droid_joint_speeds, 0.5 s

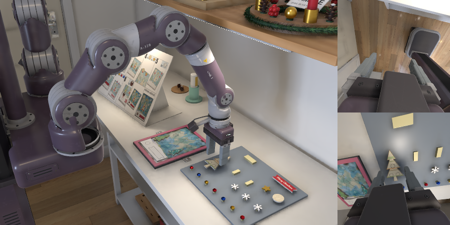R joints 7 41 23 88 1 29 -8, 480 -237 828, 0 1 -100, 1 -100 -1, 58. L joints 79 8 30 124 0 18 -80, 110 447 901, 0 -1 -100, 0 -100 1, 94. Torso joints 689. Base. Camera -91 -960 1495, 42 77 -48, 87 -49 -3

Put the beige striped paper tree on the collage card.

[0.00, 0.08, 0.02, -0.04, 0.00, -0.05, 0.00, 0.38, 0.00, 0.00, 0.00, 0.00, 0.00, 0.00, 0.00, 0.00, 0.000, 0.000, 0.000, 0.000]
